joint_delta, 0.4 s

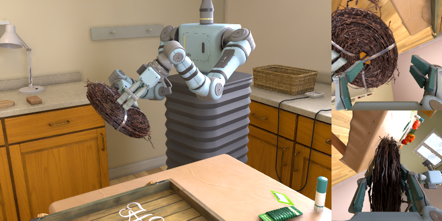R joints 27 -9 94 50 -79 0, 516 31 193, 43 84 -33, -44 51 74, 57. L joints 54 8 82 -143 100 139, 596 149 257, 51 -48 -71, 77 62 13, 112. Torso joints 489. Camera 1255 1063 567, -65 -71 -29, -73 68 -2

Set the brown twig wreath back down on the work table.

R498500502502502497491 L506484514509499550500
